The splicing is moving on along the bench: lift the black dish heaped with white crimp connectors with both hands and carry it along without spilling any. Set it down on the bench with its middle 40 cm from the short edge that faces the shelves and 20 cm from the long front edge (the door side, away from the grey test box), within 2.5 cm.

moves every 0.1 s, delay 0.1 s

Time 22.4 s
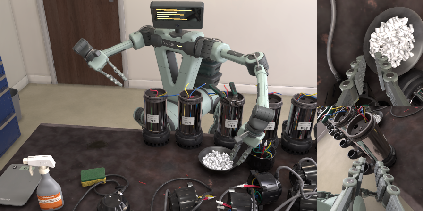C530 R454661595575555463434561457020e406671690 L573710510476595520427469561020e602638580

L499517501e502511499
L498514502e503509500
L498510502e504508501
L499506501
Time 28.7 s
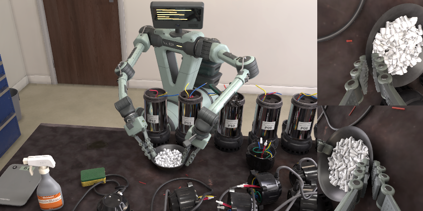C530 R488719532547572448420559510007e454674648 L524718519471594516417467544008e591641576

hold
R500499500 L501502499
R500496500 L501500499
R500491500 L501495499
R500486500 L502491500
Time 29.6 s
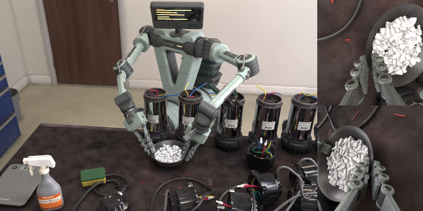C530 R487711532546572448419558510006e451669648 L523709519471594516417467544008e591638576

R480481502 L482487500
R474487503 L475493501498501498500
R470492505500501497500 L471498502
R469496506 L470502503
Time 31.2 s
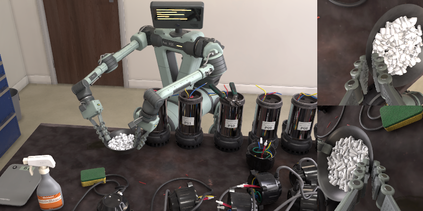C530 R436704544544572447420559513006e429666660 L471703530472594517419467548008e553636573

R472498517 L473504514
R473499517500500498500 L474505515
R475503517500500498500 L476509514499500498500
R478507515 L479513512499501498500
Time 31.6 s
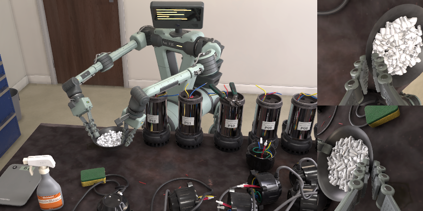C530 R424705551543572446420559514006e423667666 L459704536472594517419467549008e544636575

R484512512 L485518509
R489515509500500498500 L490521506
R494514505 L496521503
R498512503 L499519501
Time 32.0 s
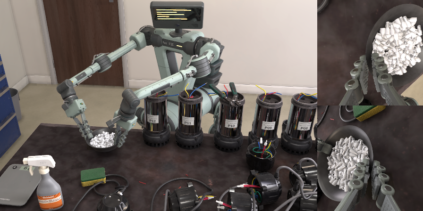C530 R417711556543572446421559515006e422670668 L452710540472594518420467550008e539640576

R500508501 L501514499e495501502
R500504501 L502510499
R501500501 L502506499
hold
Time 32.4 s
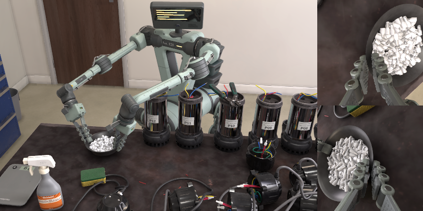C530 R417715556543572446421559515006e422671668 L452714541472594518420466550008e539641576

hold
hold
R500501501 L502508499
R500505501 L502511499
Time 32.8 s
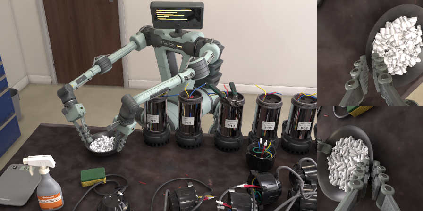C530 R417716556543572446420559515006e422671668 L452715541472594518420466550008e539641576

R500506501 L502512499
R500505502 L501512499
R500503502 L501510499
R501503501499499498516 L502507499498500498514
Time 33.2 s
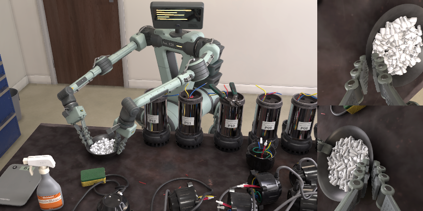C530 R417719556543572446421559515006e423673668 L452718541472594518420466550008e538643576

L502506499
hold
hold
R499502500500500499500
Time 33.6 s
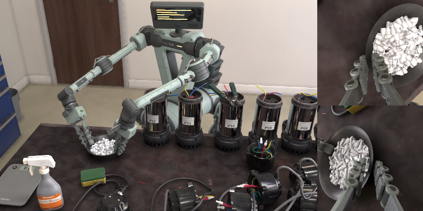C530 R417719556544571446421560514022e423673667 L452719540472594518420467550011e539643576

R500501500
hold
L500499500500500499500
hold
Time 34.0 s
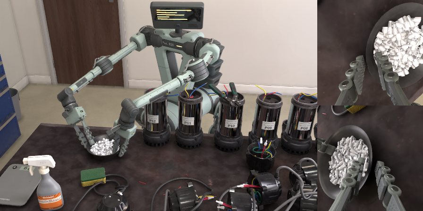C530 R417719556545571446422560514022e423673667 L452719540474595517419469550022e538643576

hold
hold
R498496503 L501496499
R496492506 L502491499
R494486511 L504483498
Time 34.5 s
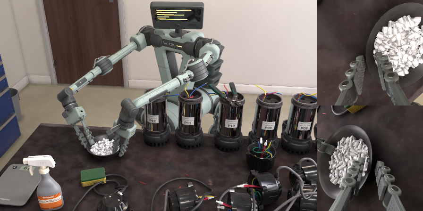C530 R416718557544571446421560515022e422673669 L453718540474595517419469550022e538642576

R495480515 L506477498
R496475518e484502521 L507471499
R498471519500500500538 L507468501500500500538
R501471519 L506468503
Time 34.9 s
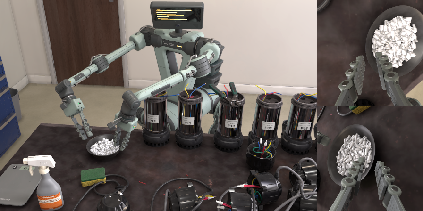C530 R414708564544571445421560515022e414673678 L455707540474595517419469550022e542635576

R503473518 L506470503
R504478514 L505476503
R503484510 L503483502
R502492505 L501491501
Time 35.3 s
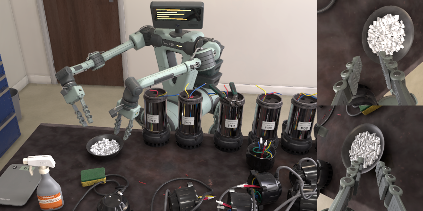C530 R415697571544571445421560515035e409672685 L457695541474595516419469550048e546630576

hold
hold
L500501500
hold
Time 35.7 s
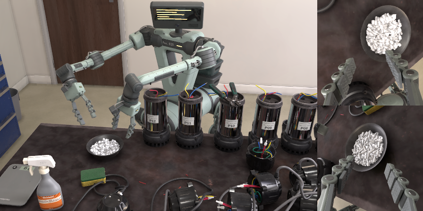C530 R416696572544571446421560515060e409672685 L458693541474595517419469550060e546629576

hold
hold
hold
hold
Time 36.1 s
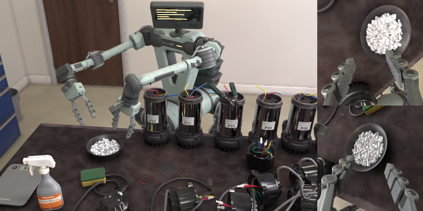C530 R416696572544571446421560515060e409671685 L458694541474595517419469550060e546629576

hold
hold
hold
hold
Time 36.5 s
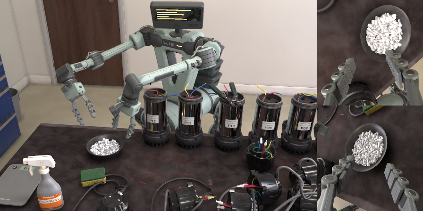C530 R416696572544571446421560515060e409671685 L458694541474595517419469550060e546629576

done
